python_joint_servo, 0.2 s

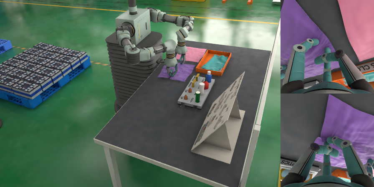R joints 87 53 -90 114 -127 107 121, 449 -261 18, 0 0 -100, 6 100 0, 11, tips 0 23 113, 7 3 146, -8 3 146. L joints 83 5 -85 92 -134 115 137, 450 -57 18, -2 0 -100, 2 100 0, 29, tips 0 -26 111, 30 -18 150, -6 -3 146. Torso joints 253. Base. Camera 1060 -1712 990, -43 69 -58, 88 47 -9
right.servo_j([1.520, 0.920, -1.572, 1.992, -2.218, 1.871, 2.104])
right.gripper.move(0.011)
right.move_thumb(0.000, 0.023, 0.113)
right.move_index(0.007, 0.003, 0.146)
right.move_middle(-0.008, 0.003, 0.146)
left.servo_j([1.456, 0.092, -1.489, 1.611, -2.332, 2.013, 2.391])
left.gripper.move(0.029)
left.move_thumb(0.000, -0.026, 0.111)
left.move_index(0.030, -0.018, 0.150)
left.move_middle(-0.006, -0.003, 0.146)
torso.move(0.253)
base.move(0.000, 0.000, 0.000)

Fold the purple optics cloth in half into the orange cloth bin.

right.servo_j([1.520, 0.919, -1.572, 1.990, -2.218, 1.871, 2.103])
right.gripper.move(0.007)
right.move_thumb(0.000, 0.023, 0.114)
right.move_index(0.004, 0.003, 0.144)
right.move_middle(-0.006, 0.004, 0.145)
left.servo_j([1.454, 0.092, -1.495, 1.610, -2.340, 2.010, 2.392])
left.gripper.move(0.013)
left.move_index(0.019, -0.012, 0.149)
left.move_middle(-0.005, -0.003, 0.145)
